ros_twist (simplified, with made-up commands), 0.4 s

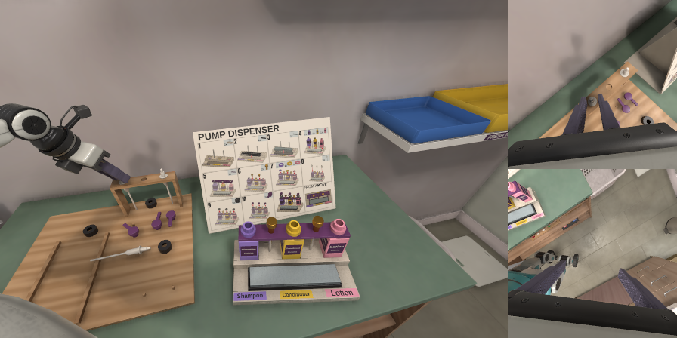R 297 -412 387, 0 0 -100, 0 -100 0, 128. L 416 606 163, 46 5 -89, 11 -99 0, 27. Base. Head 26 38. Camera 148 38 575, 71 34 -62, 44 -90 0

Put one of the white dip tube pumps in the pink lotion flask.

right_twist: {linear: {x: 0.000, y: 0.000, z: 0.000}, angular: {x: 0.00, y: 0.00, z: 0.00}}
right_gripper: {position: 0.128}
left_twist: {linear: {x: 0.006, y: 0.001, z: -0.009}, angular: {x: 0.01, y: -0.02, z: 0.02}}
left_gripper: {position: 0.027}
cmd_vel: {linear: {x: 0.000, y: 0.000}, angular: {z: 0.000}}
head: {pan: 0.00, tilt: 0.00}
